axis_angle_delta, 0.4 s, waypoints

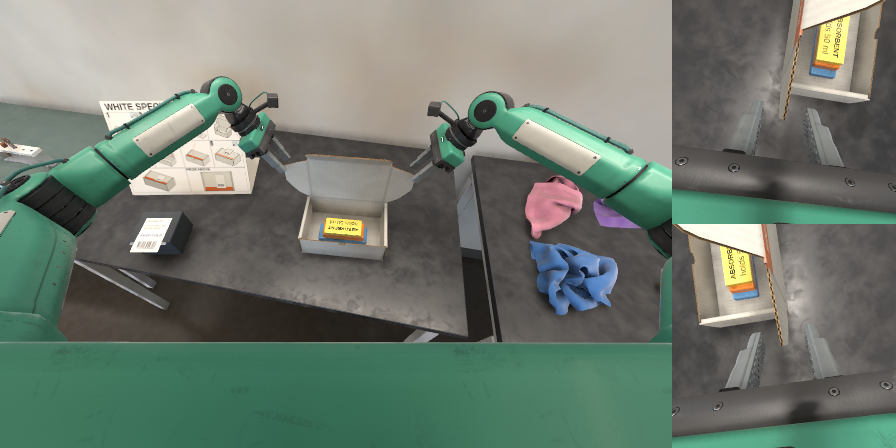R 632 -213 1016, 5 51 -86, 99 -10 -1, 40. L 669 146 1014, -5 -51 -86, -99 11 -1, 40. Base. Head 0 55. Camera 129 0 1497, 57 0 -82, 0 -100 0

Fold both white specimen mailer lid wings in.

right position: 0.0 0.9 -1.5; rotation: -0.25 -0.96 -0.11 0.6; gripper: 0.4
left position: -0.3 -0.9 -1.5; rotation: 0.21 -0.98 -0.01 0.7; gripper: 0.4
base: 0.0 0.0 0.0
head: 0.1 0.0
